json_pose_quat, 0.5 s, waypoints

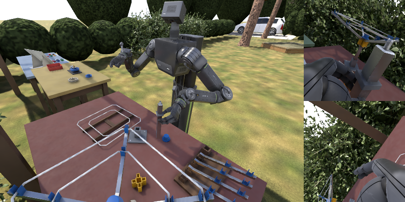R 457 -27 401, 13 99 10, 92 -8 -38, 81, tips 13 -11 103, 20 89 104, 5 90 105, -8 34 56, -18 33 50. L 407 392 213, 83 -34 -44, -37 -93 4, 16, tips 13 -24 104, 20 -53 105, 6 -53 105, -9 -36 47, -19 -35 43. Base. Camera 719 836 641, -44 -74 -52, -86 50 1
{"right": {"position": [0.457, -0.027, 0.401], "rotation": [0.589, -0.580, -0.334, -0.452], "gripper": 0.081, "thumb": [0.013, -0.011, 0.103], "index": [0.020, 0.089, 0.104], "middle": [0.005, 0.090, 0.105], "ring": [-0.008, 0.034, 0.056], "little": [-0.018, 0.033, 0.050]}, "left": {"position": [0.407, 0.392, 0.213], "rotation": [0.115, 0.837, -0.148, 0.514], "gripper": 0.016, "thumb": [0.013, -0.024, 0.104], "index": [0.020, -0.053, 0.105], "middle": [0.006, -0.053, 0.105], "ring": [-0.009, -0.036, 0.047], "little": [-0.019, -0.035, 0.043]}, "base": [0.000, 0.000, 0.000]}

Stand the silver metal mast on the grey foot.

{"right": {"position": [0.457, -0.028, 0.401], "rotation": [0.589, -0.579, -0.335, -0.453], "thumb": [0.013, -0.010, 0.103]}, "left": {"position": [0.470, 0.256, 0.211], "rotation": [0.151, 0.826, -0.216, 0.498], "gripper": 0.001, "thumb": [0.014, -0.035, 0.101], "index": [0.019, -0.047, 0.103], "middle": [0.005, -0.048, 0.103], "little": [-0.018, -0.035, 0.043]}}
